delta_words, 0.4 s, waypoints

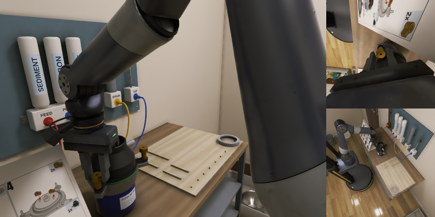R -167 283 408, 0 100 2, -98 0 21, 32. Base. Camera 457, -1 29 96, 100 4 0

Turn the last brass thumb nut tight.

R near 1 cw 38 close 14
